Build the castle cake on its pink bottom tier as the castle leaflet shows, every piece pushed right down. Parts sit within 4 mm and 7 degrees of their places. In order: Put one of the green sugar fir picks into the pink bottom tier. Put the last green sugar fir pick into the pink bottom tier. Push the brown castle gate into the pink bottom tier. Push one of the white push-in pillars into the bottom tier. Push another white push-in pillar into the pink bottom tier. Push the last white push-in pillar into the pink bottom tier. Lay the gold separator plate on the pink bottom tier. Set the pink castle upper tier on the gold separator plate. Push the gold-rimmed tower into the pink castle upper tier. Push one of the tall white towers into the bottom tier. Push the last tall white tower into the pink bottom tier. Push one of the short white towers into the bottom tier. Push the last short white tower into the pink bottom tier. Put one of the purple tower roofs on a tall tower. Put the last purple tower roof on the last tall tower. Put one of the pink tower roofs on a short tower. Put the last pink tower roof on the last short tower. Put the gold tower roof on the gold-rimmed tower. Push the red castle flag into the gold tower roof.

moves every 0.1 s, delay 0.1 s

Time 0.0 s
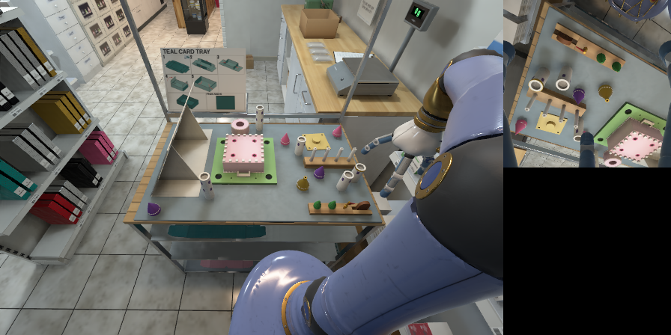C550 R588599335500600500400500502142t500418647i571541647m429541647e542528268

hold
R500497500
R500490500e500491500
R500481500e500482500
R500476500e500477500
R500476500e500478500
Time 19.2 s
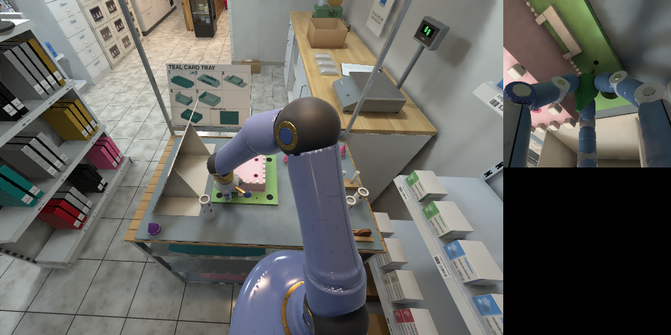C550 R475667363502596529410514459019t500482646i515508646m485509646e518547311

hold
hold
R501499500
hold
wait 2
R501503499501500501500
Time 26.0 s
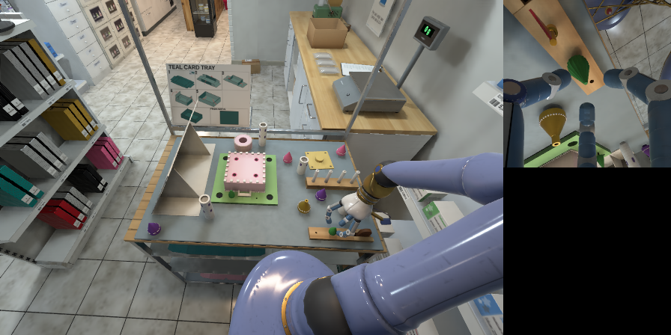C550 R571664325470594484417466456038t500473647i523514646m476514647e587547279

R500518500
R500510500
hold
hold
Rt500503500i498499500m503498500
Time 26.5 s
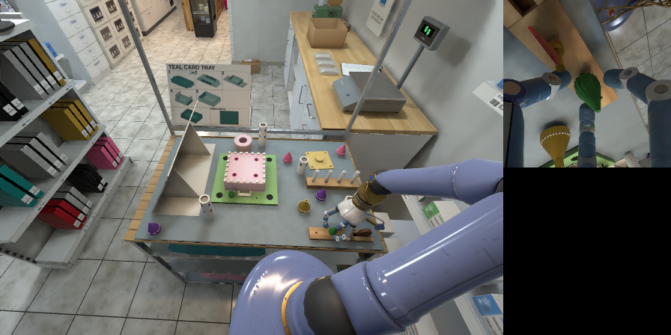C550 R572672325470594484417466456038t500473647i523514646m476514647e591551282

Rt500509500i493496500m508496500
Rt500512500i490494500m510494500
Rt500502499i498499499m503498499
Rt500506498i493496497m508495497
Rt500509495i489493494m512493493
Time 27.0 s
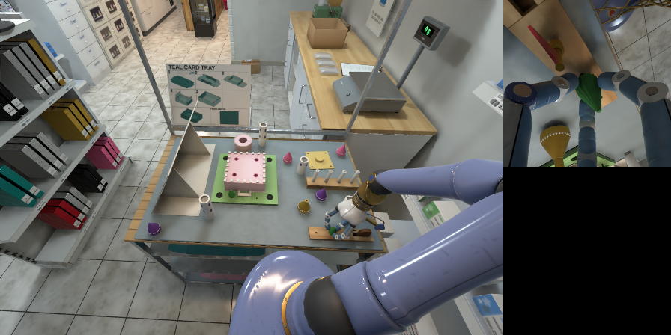C550 R572672325470594484417466456024t500481647i518511646m483510647e591551282

Rt500511496i486492494m514492493
Rt500510496
hold
hold
R500492500
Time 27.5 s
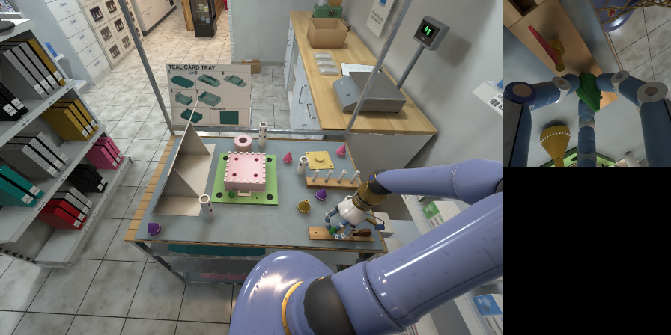C550 R572672325470594484417466456020t500483646i516510646m484508646e591551282

R499483501
R493475503500505499500
R485474507499512497500
R471482514498521494500
R459492521498529493500
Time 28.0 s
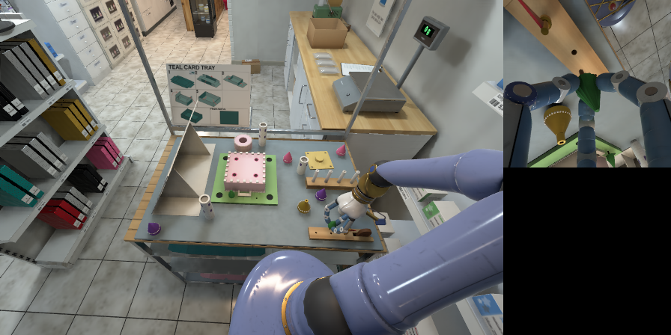C550 R567662328472595487411469467020t500483646i516510646m484508646e584545279

R456497523499533493500
R458498521500535493500
R460499520501535494500
R462499520502535495500
R463499519502535496500
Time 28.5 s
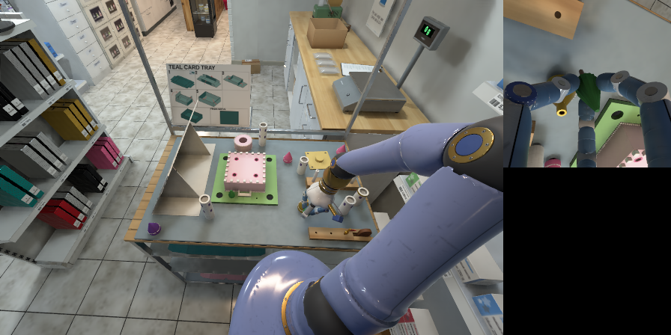C550 R545661339481598500405481525020t500483646i516510646m484508646e565537287

R463499518502535497500
R463499519503536498500
R463499519504536499500
R462498519505535500500m513494494
R460498520506535501500
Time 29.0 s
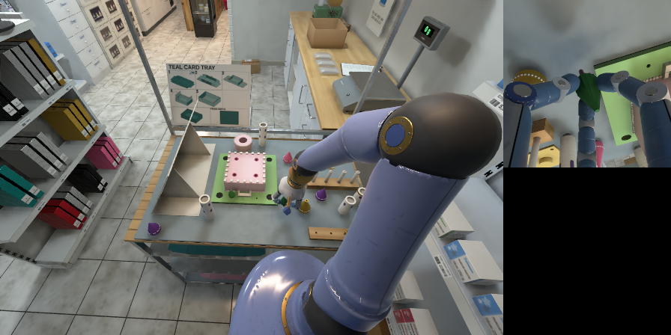C550 R526661349490599514439483577020t500483646i516510646m484508646e547534292

R457499521506535502500
R456500521506533503500
R462505519506527503500
R471511514505521503500
R484514508504513502500
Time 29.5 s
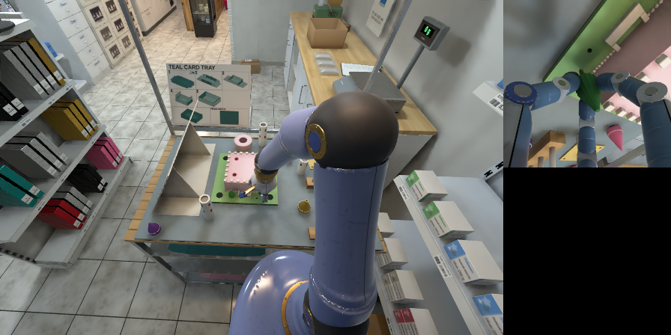C550 R504663361499596527493473596020t500483646i516510646m485509646e523537298

R494513503
R499508500501501500500
hold
hold
hold
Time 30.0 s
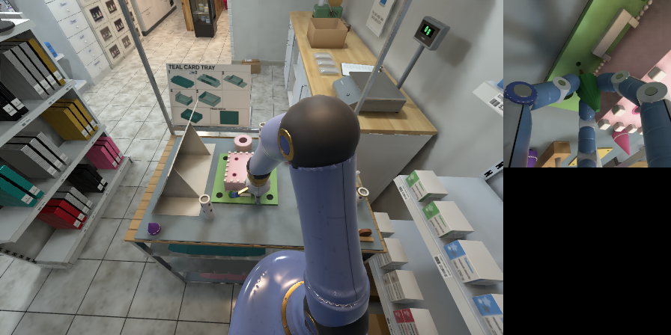C550 R502666361500596529498471596020t500483646i516510646m485509646e518539299

R500503499501500501500
R500507499502500501500
R501508499
R501506500
R500505500i487493493m513494494
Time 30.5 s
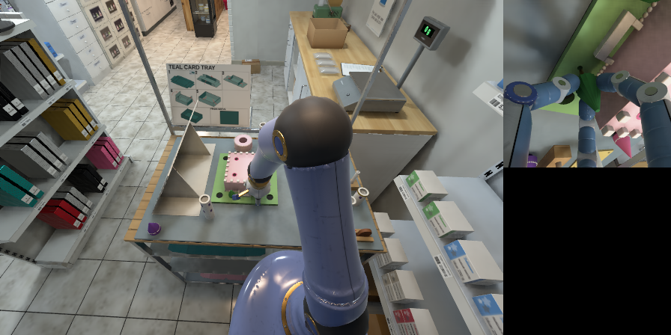C550 R502669361499595531498469595020t500483646i516510646m485509646e516540301

R500505500
R500505500
R500506500
R500507500
R500507500
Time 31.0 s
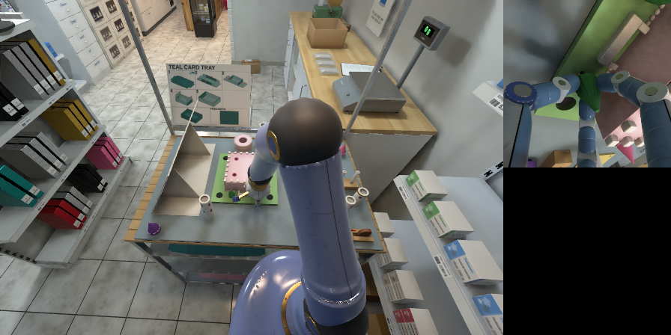C550 R502673361499595531498469595020t500483646i516510646m485509646e514542303

hold
hold
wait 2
R500501500t500506497i490494495m510495495
Rt500502499i497498499m503498499
Rt500499500i501500500m499500500
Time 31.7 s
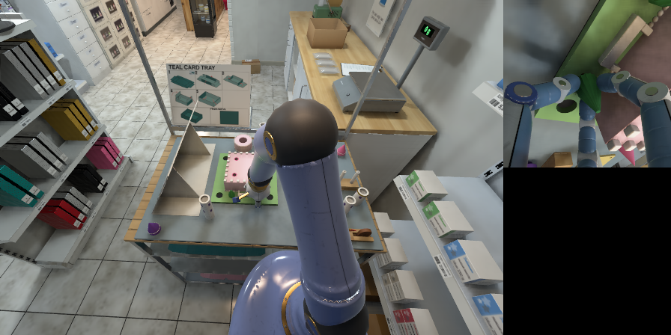C550 R502673361499595531498469595020t500483646i516510646m484509646e514542303

Rt500499500i501501500m499501500
Rt500498500i501501500m499501500
Rt500497500i502501500m498501500
Rt500493500i505502500m495503500
Ri506502500m495503500
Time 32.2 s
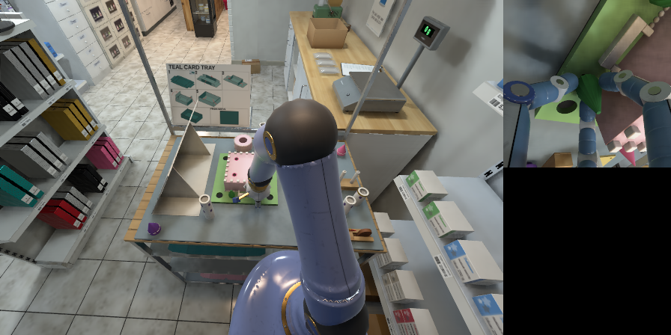C550 R502673361499595531498469595025t500481646i519512646m482511647e514543303

Ri503501500m496502500
hold
hold
hold
hold
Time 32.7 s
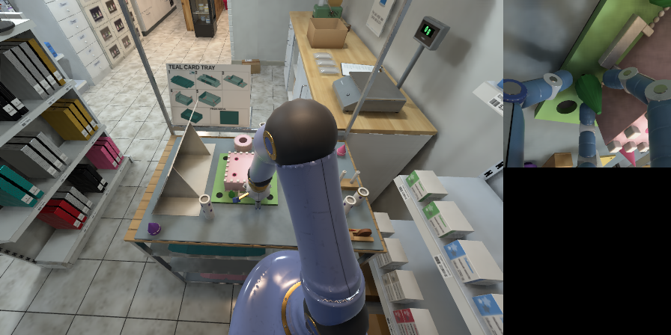C550 R502673361499595531498469595036t500475646i523513646m478513647e514543303

R500491500
R501480499t500496500i503502500m497502500
R505469497t500490500i508504500m492504500
R512464495t500489500i509505500m491505500
R527473488499501500500
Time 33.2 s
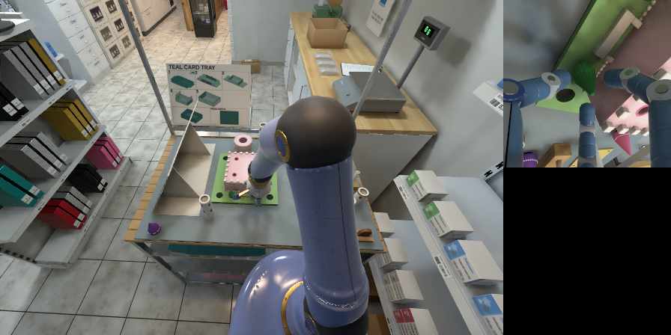C550 R503666361499595531498469595042t500471646i525515646m475515647e518538298

R541487481
R549495479498501500500
R551497478
R550497478498501500500
R550497478497501499500
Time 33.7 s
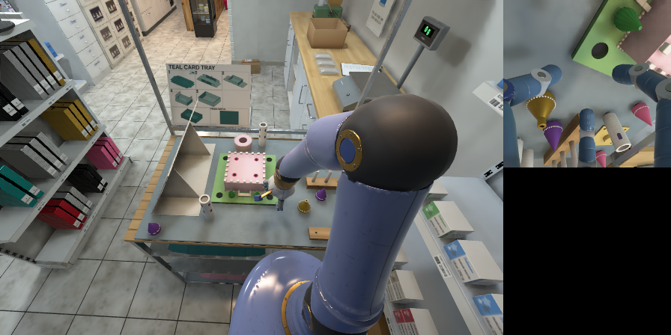C550 R524658352499595530500470595058t500463646i532518646m468518647e533532286

R551498480
R553498482498501499500
R553497482497501500500
R552497481
R551498478498501499500
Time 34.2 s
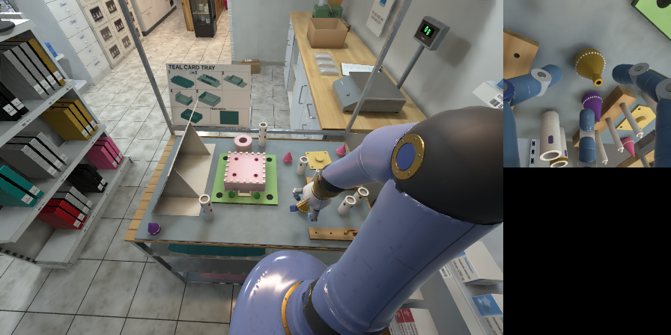C550 R551656342499596526501474596058t500463646i532518646m468518647e543530278

R550498475498501499500
R549498473497501499500
R549498473
R549498475498501499500
R550498476498501499500
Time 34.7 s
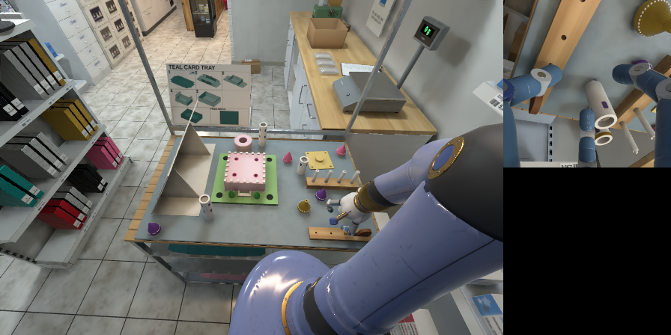C550 R577655329499597524502476597058t500463646i532518646m468518647e549529274

R547502479
R541507482498500499500
R527513488
R512516495
R503511499499501498500
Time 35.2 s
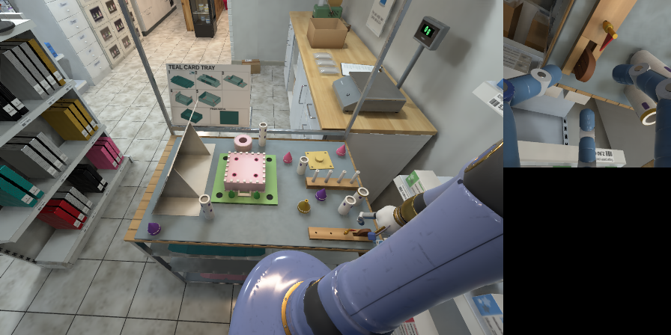C550 R598658319499598522503478598058t500463646i532518646m468518647e559532275

hold
hold
R500499499500500500500
hold
R500500500
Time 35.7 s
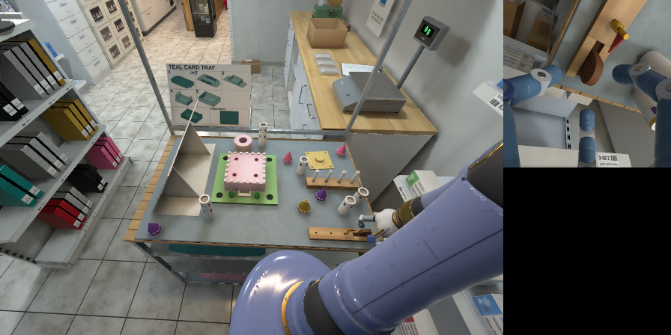C550 R599660319501598521503479598058t500463646i532518646m468518647e562533276

R500501500
R500506498
R500513496
R500519495e519507502
R500522495500501500500
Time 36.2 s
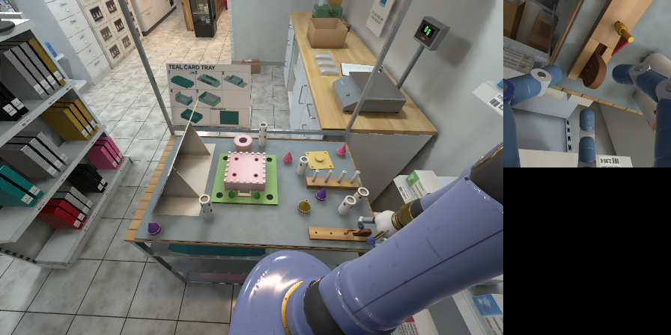C550 R599664318501598521503479598058t500463646i532518646m468518647e566535277

R500518497
R500513502
R500509505
R501507506
R501504504
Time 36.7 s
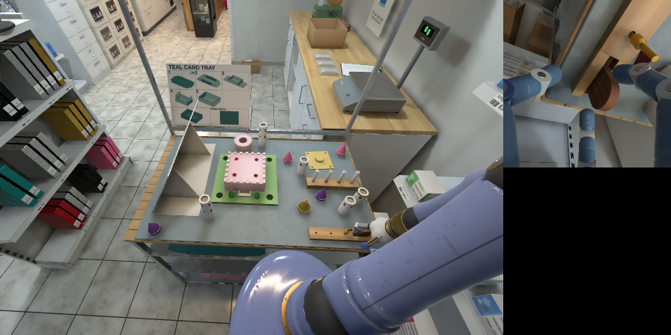C550 R599672318501598521504479598058t500463646i532518646m468518647e573538279

hold
R499500500
Rt500502500i498499500m503499500
Rt500507500i493496500m507496500
Rt500511500i490494500m510494500
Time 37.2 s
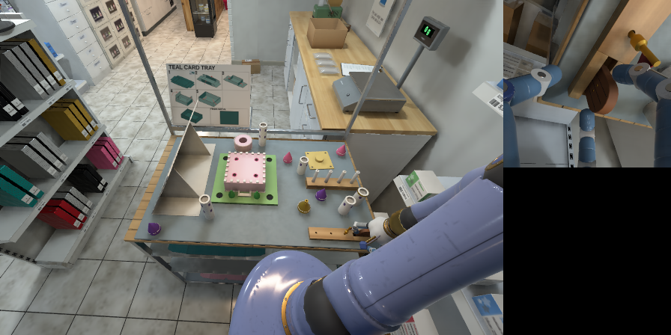C550 R599673319501598521504479598057t500463646i532518646m468518647e573539280

Rt500511500i491495500m509495500
Rt500501500i497499499m503498499
Rt500500499i494497497m507497497
Rt500503497i489495495m512494494
hold
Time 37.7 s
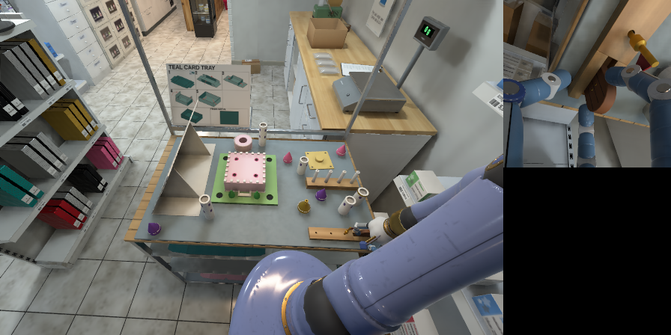C550 R599673319501598521504479598041t500472646i526513646m474513646e573539280

hold
Rt500501500
Rm511498497
hold
hold
hold
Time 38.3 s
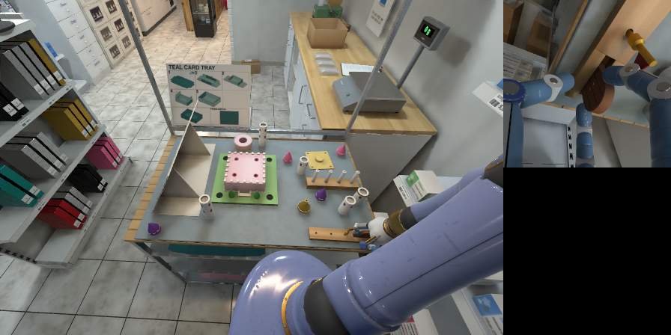C550 R599673319501598521504479598036t500477644i526511645m475510645e573539280

hold
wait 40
R500491500
R500480500
R498469501
R495461502
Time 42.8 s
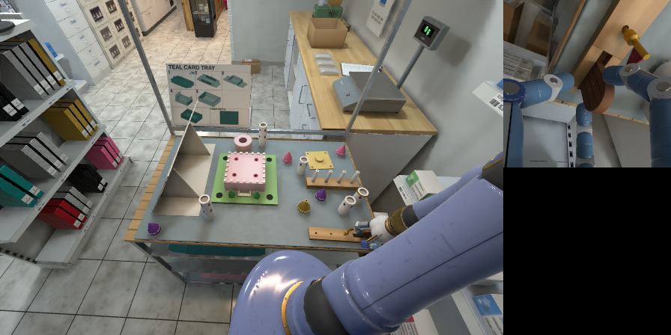C550 R599667319501598521504479598036t500477644i526511645m475510645e566535277

R483458507501499500500
R470461512
R458474516501500500500
R452488520501500500500
R448496524502499501500
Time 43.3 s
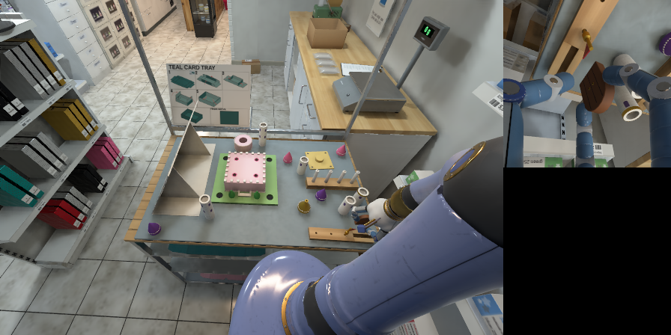C550 R588650323502597522503478597036t500477644i526511645m475510645e548529270

R448500526502499501500
R448502527502499500500
R449502528502500500500
R448502525502500501500
R446502521503499501500
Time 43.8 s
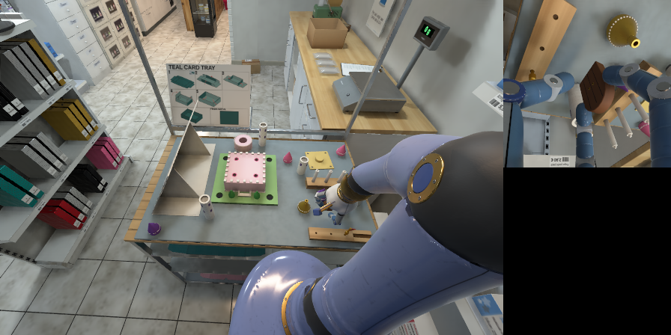C550 R561650336503597525503475597036t500477644i526511645m475510645e541528270

R444502516
R442502514503499501500
R443503517
R444503520502499500500
R444503522502499500500
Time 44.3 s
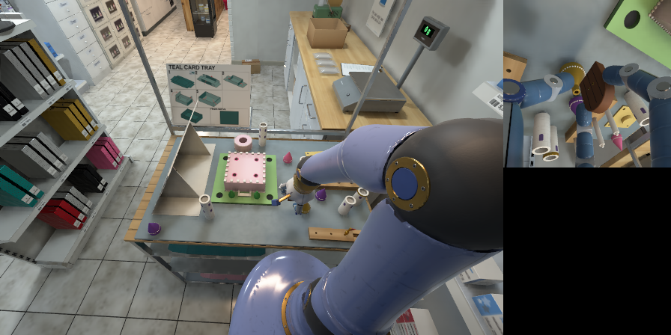C550 R532650345503596528502472596036t500477644i526511645m475510645e538529275

R445502522503499501500
R446502522
R447503521502500500500
R449510520502500500500
R455517518e480517533
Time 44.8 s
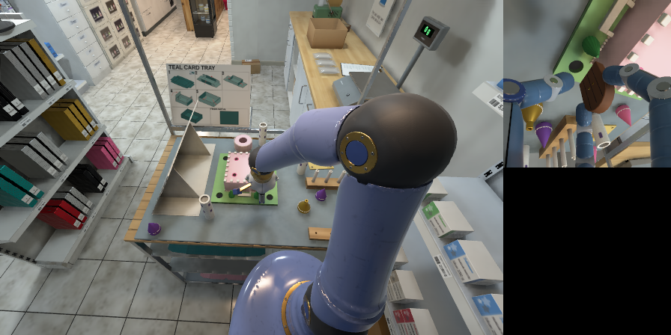C550 R503652356503595531501469595036t500477644i526511645m475510645e531533290

R470523512e483516529
R485525506502499501500e484513521
R494521501
R499514499
R501507500500500500500
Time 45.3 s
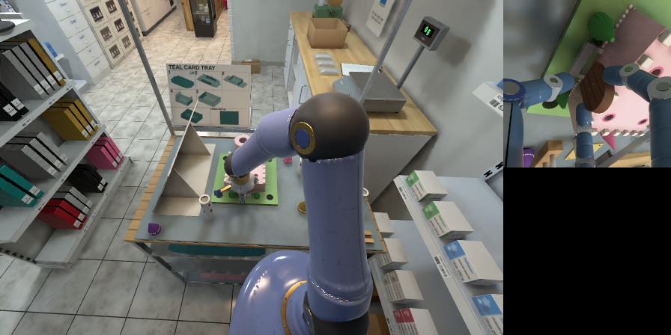C550 R489664362503594533501467594036t500477644i526511645m475510645e521541304

hold
hold
hold
R502503502501499506500
R504506505502499511500
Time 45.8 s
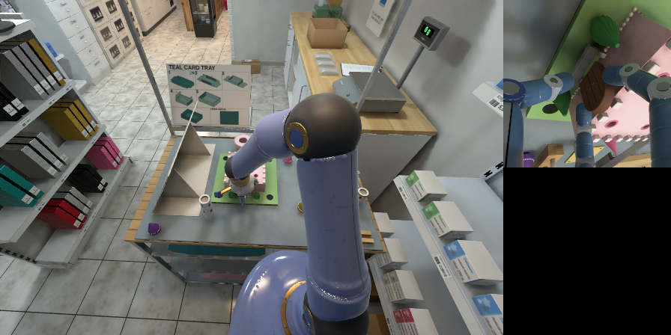C550 R489665362500594534501466594036t500477644i526511645m475510645e522541304

R504506505502499511500
R502506503501499507500
R501505501
R501504500500500501500
R502503500
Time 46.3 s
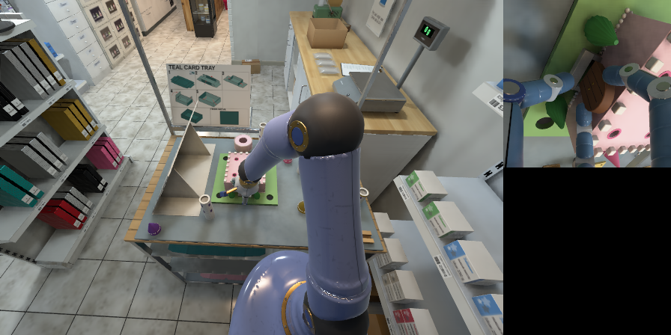C550 R490668364489593535504465594036t500477644i526511645m475510645e522542305

R503502500
R502501500500500499500
R501502500500500498500
R499503500500500496500
R497504500500500494500
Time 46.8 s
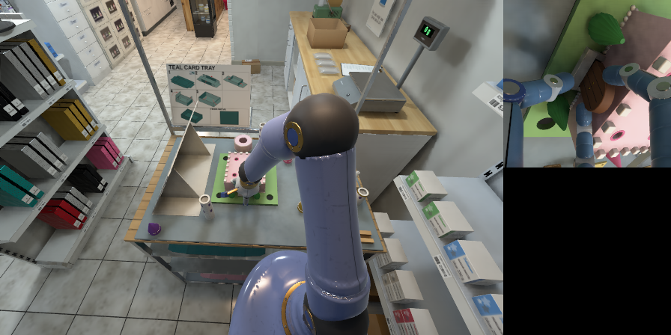C550 R491670364491593535504465594036t500477644i526511645m476510645e521542305

R496504500500500493500
R496503500500500493500
R498503500500500495500
R499502500
R500502500
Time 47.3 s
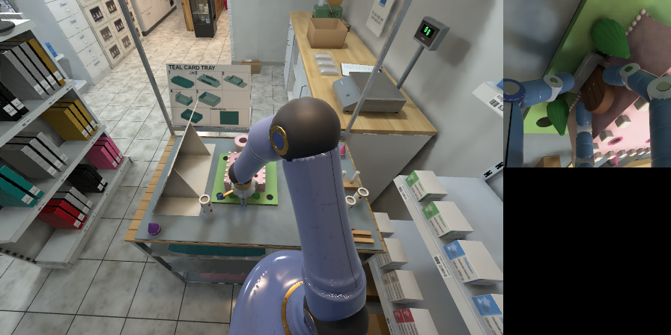C550 R489671364501594535500465594036t500477644i526511645m475510645e516544307

hold
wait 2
R500501499m510498497
Rt500496501i494500499m505501499
R500501498t500491502i501504500m498505500
Rt500488503i505506501m494507501
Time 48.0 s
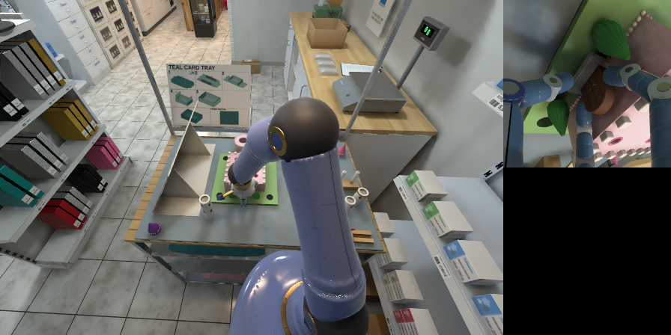C550 R489672363501594535500465594040t500473645i526513646m474511646e516544306

R500501498i505506501m494507501
Ri504504501m495506501
Ri502502501
hold
Ri500499500
Rm498503501
Rm498504501
hold
R501498500
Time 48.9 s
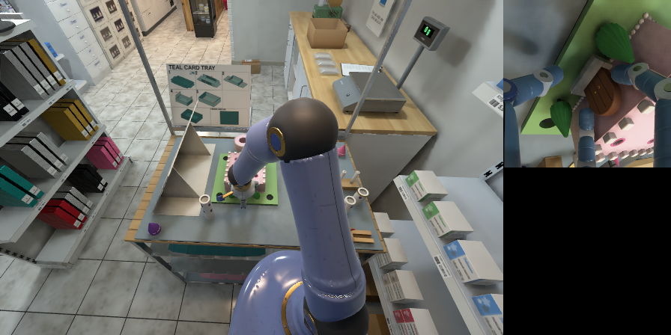C550 R489672363501594535500465594056t500465647i531518647m469517647e515544306

R501492500m499504500
R501483500t500503500i497499500m503501500
R506473502499500500500t500509500i492496500m508496500
R514466504498500500500t500512500i489494500m511494500
R529472507496500500500t500511500i490494500m511493500
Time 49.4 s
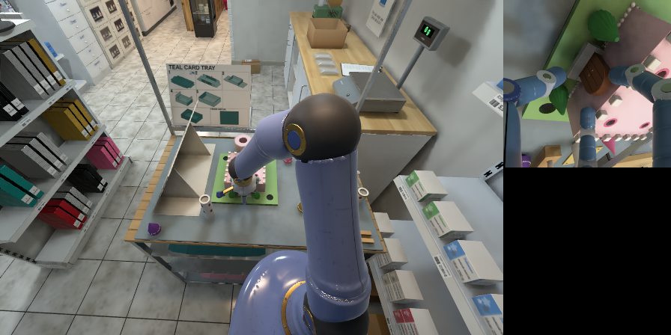C550 R491663363501594535500465594047t500470647i527516647m472517647e521541303

R542482511494500500500t500504499i495497499m505497499
R549488514493501501500t500502500i498499500
R550490513493501501500t500502499i498499499m503498499
R550490512493501500500t500506498i493496497m507495497e535503502
R550490513492500500500t500501500i499499500m500499500
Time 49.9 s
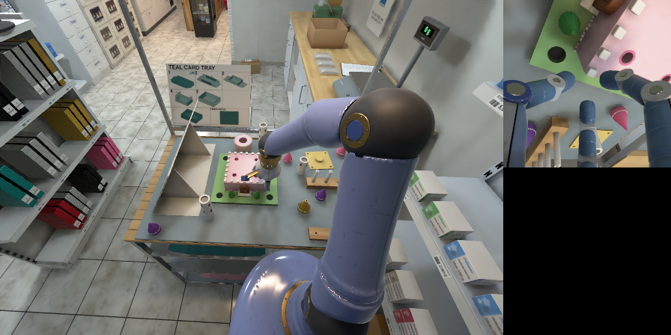C550 R514654369500597525502475597029t500478646i520511646m481511646e538537300

R549490514492500500500t500503499i495497498m504498498
R549490514492501500500t500498502i502501502m498502502
R550490513492501500500t500498501
R550491513493501500500t500498501
R550490513493501499500
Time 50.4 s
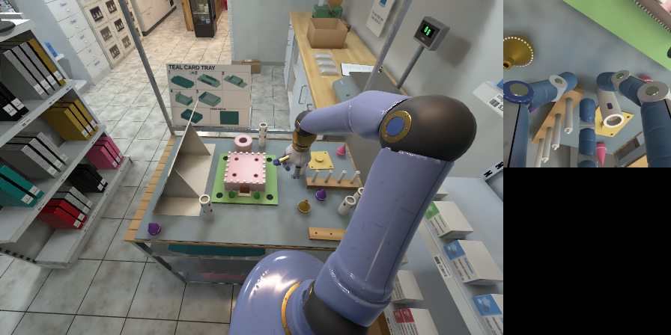C550 R540649376500599510502490599025t500479647i518510646m482511646e554541302

R548491513494501499500
R546496512495500500500
R539502510496500500500
R525509507497501499500
R510513503
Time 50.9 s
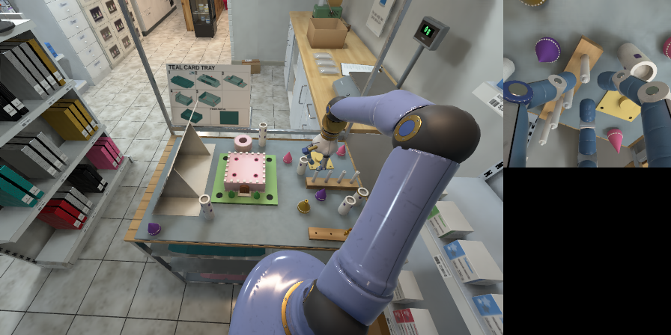C550 R563647382499600501503499600026t500479647i518510647m482511647e564548307

R502510501
hold
hold
hold
R499508500e505504502
R499517500
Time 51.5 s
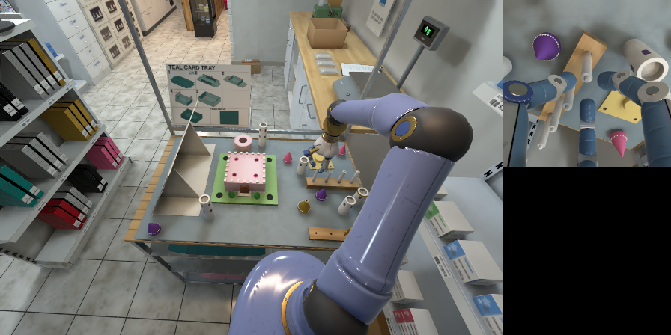C550 R564650382500600500504500600026t500479647i518510647m482511647e566550310

R499520500
R499517500
R499510499
R500504499
hold
